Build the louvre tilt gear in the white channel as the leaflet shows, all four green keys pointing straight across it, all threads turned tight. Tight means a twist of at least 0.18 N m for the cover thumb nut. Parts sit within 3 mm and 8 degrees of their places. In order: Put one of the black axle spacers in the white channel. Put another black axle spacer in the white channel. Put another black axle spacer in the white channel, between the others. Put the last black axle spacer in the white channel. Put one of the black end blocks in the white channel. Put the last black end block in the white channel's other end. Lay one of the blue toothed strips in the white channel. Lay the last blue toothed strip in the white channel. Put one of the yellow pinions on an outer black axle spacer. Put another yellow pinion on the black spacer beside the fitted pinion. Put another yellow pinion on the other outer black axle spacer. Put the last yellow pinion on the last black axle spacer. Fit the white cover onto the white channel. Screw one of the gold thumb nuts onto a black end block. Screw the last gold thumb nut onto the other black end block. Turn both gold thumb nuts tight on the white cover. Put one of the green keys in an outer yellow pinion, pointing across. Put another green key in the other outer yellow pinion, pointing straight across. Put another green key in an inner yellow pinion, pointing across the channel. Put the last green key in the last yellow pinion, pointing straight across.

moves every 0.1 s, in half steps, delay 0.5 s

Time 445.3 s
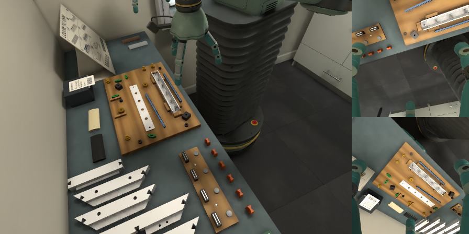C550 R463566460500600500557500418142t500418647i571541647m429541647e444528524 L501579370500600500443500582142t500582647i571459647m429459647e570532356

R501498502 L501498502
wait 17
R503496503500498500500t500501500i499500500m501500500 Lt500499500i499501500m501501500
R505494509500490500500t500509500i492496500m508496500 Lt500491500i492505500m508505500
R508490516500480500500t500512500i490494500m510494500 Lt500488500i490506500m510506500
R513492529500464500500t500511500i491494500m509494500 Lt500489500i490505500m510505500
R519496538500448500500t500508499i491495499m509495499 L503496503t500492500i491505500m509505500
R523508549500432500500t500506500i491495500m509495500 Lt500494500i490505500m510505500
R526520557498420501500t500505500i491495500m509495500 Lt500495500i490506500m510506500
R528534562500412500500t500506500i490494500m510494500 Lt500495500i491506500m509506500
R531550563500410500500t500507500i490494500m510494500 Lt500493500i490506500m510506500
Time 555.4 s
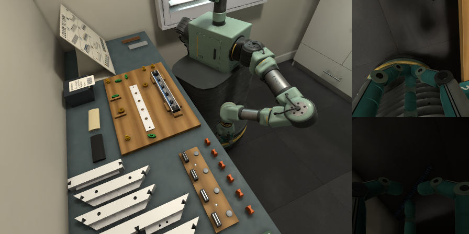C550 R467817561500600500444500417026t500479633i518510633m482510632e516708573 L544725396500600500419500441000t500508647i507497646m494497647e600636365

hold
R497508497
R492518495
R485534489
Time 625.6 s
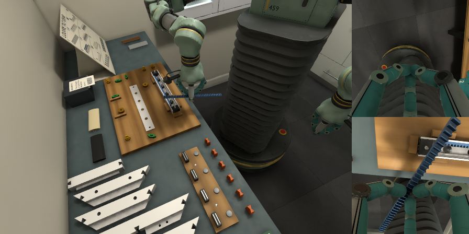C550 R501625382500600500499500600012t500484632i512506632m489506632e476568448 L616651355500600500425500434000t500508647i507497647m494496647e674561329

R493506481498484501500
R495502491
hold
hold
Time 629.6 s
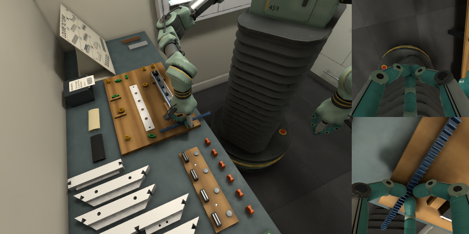C550 R495646369500600500462500592012t500485632i512506632m488506632e485585439 L616651355500600500425500434000t500508647i507497647m494496646e674561329

hold
R501490504t500500501
R501482504
R500470504
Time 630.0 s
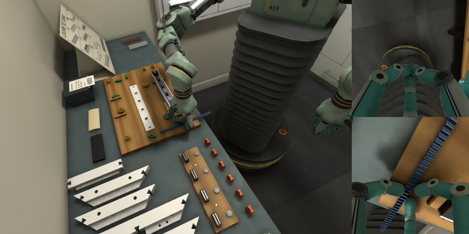C550 R495646369500600500462500592018t500481632i514508631m486508632e485585439 L616651355500600500425500434000t500508647i507497647m494496647e674561329

R501460502
R501450502
R501446502
R501450504
R501460504
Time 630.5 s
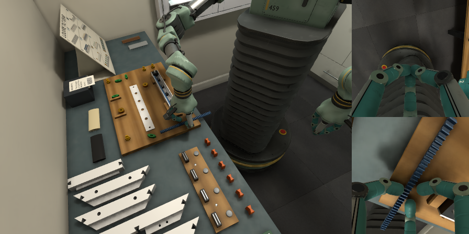C550 R495645369500600500462500592023t500480633i517510632m483509632e485584439 L616651355500600500425500434000t500508647i507497647m494496647e674561329

R500472504
R499484503
Lm505503497
hold
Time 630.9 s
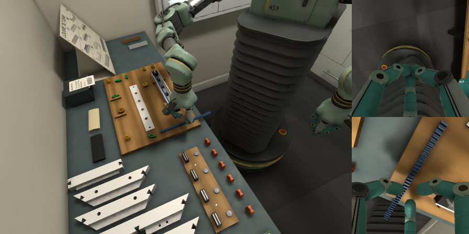C550 R495638369500600500462500592023t500480633i517510632m483509632e484580439 L616651355500600500425500434000t500508647i507497647m494496647e674561329

hold
R499498503
R495498504500502500500 B499500502
R489498506 B497499506
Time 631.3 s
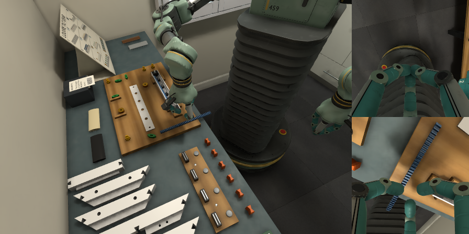C550 R495633369500600500462500592023t500480633i517510632m483509632e483577439 L616651355500600500425500434000t500508647i507497647m494496647e674561329

R485496510500504500500 B495498510
R480496514500506500500 B494497513
R472496515500508500500 B493497515
R465498515500510500500 B491496517
R463498516500510500500 B490496519
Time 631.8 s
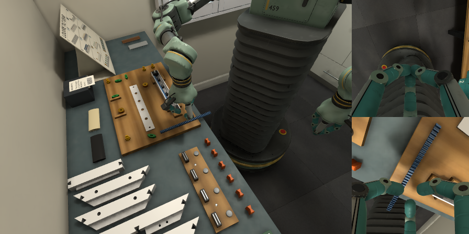C550 R495633368500600500462500592023t500480633i517510632m483509632e483577438 L617651355500600500425500434000t500508647i507497647m494496647e674561329

R460498519498510501500 B490495521
R457496521498512501500 B489495523
R454498520500512500500 B489495523
R454498520500512500500 B489495522
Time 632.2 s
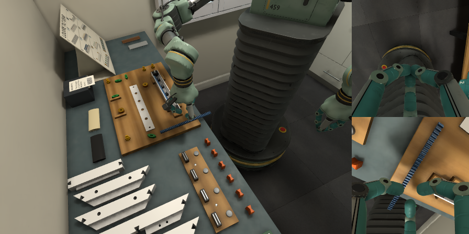C550 R495633368500600500461500592023t500480633i517510632m483509632e483576438 L622651358500600500428500431000t500508647i507497647m494496647e679561334

R456498519500512500500 B490495522
R455498517500512500500 B490496521
R460496518500510500500 B491496519
R463496516500510500500 B492496516
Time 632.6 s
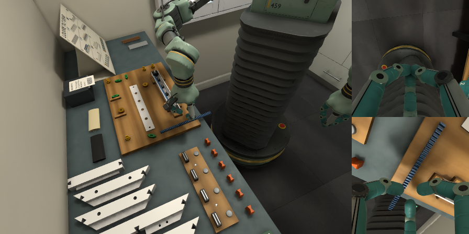C550 R496633368500600500461500592023t500480633i517510632m483509632e484576438 L629651364500600500432500426000t500508647i507497647m494496647e688561343

R469496514500508500500 B493497514
R475498512500506500500 B494498511
R482498509 B496498508
R488498507500504500500 B498499505
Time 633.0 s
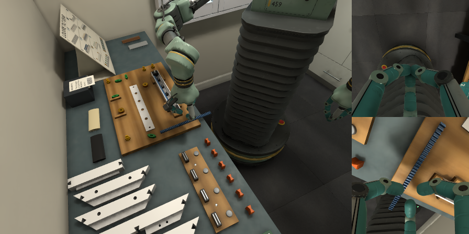C550 R496633368500600500461500592023t500480633i517510632m483509632e484576438 L636651371500600500437500422000t500508647i507497647m494496647e697561354

hold
hold
hold
hold
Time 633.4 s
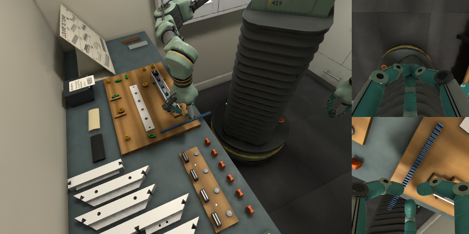C550 R495633368500600500461500592023t500480633i517510632m483509632e484575438 L640651375500600500440500420000t500508647i507497647m494496647e702561361

hold
L499498503
L493500505503504501500
L485504510504510505500
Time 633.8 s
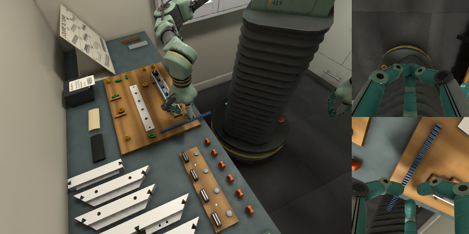C550 R495633368500600500462500592023t500480633i517510632m483509632e484575438 L641651375500600500441500419000t500508647i507497647m494496647e703561362

L473508519508516510500
L462512525512522515500
L451514534515528518500
L438516541519534523500
L427516549521538528500
L414516556522542536500
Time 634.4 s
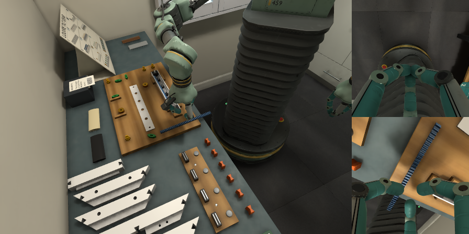C550 R495633369500600500462500593023t500480633i517510632m483509632e484575438 L640651376499600501439500420000t500508647i507497647m494496647e702561362

L402512563525542542500e457534482
L391508567523544549500e452538482
L382502573523542555500e447544484
L374496574522540562500e446552488
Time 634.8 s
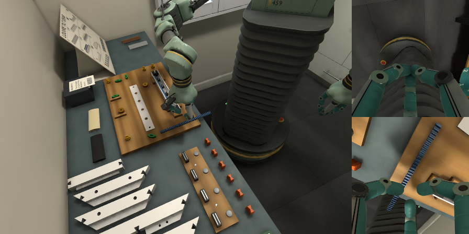C550 R495633368500600500462500593023t500480633i517510632m483509632e484575438 L633653380491599509429500430000t500508647i507497647m494496647e699564360

L365488573520536569500e443558492
L359478569516530575500e443564496
L356470561511520579500e442568501
L355462551506512583500e440572506
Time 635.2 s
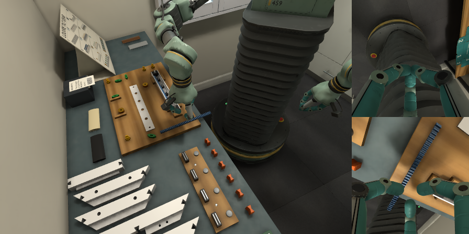C550 R495633368500600500462500593023t500480633i517510632m483509632e484576438 L618656390475593526415492448000t500508647i507497647m494496647e693569358

L355458540502502583500e440576512
L358454526495492581500e440578516
L363454511489482579500e440580523
L371454500485474574500e442580528
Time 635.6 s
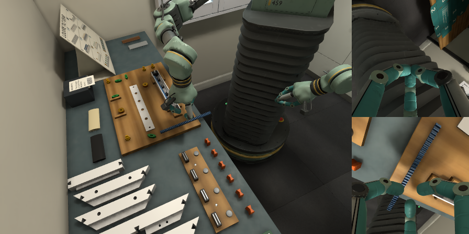C550 R495633368500600500462500593023t500480633i517510632m483509632e484575438 L596654402452576544413466464000t500508647i507497647m494496647e684578356

L379460486481464569500e440582534
L385468469477454562500e440582538
L405478459474450550500e448578543
L422486453473446540500e453574546
